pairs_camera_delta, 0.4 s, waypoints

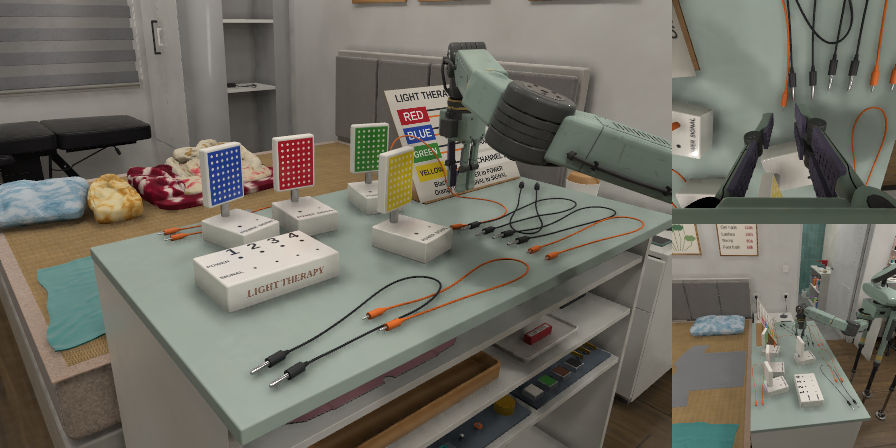R 261 -94 1127, 3 93 38, 54 30 -78, 27. Base. Camera 1272, 1 -93 -36

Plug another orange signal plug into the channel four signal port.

position x=-17 y=+89 z=+25 rotation rx=-2.2 ry=+7.4 rz=+7.5 | base forward=+0 left=+0 turn_left=+0.0
